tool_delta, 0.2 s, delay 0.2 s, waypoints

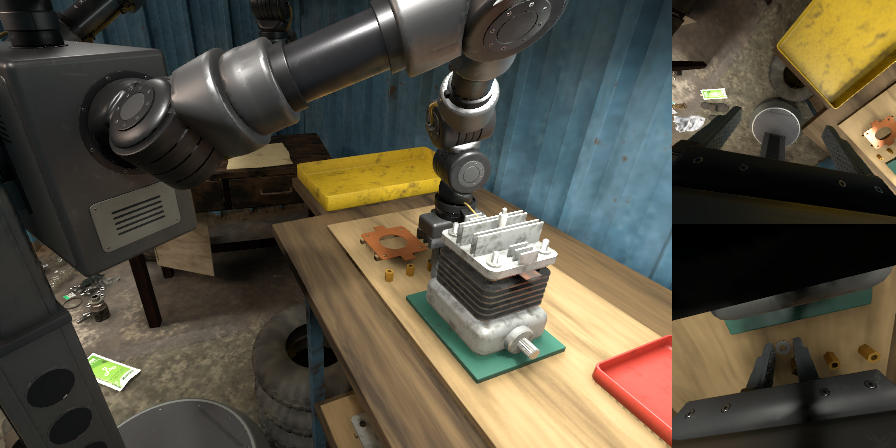R 204 433 605, 0 100 0, -93 0 -36, 25. L -148 195 1024, 0 100 0, 80 0 -61, 110. Camera 1297, 0 48 88, 100 0 0

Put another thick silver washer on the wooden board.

R500499451500500500499 L500500500
